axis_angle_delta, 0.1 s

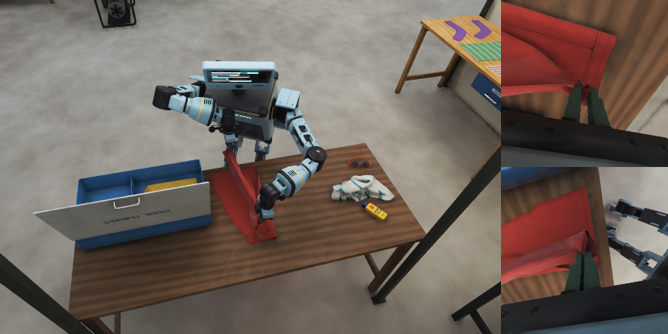R 296 7 221, 1 2 -100, -85 -52 -2, 2. L 613 276 134, 5 -12 -99, 86 51 -2, 12. Base. Camera 1459 440 1488, -64 -17 -75, -29 96 3

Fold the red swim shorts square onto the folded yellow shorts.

right position: 0.6 -1.5 -1.7; rotation: -0.77 0.46 -0.45 1.1; gripper: 0.1
left position: 0.4 -0.1 -0.8; rotation: 0.92 0.40 0.00 4.3; gripper: 0.6
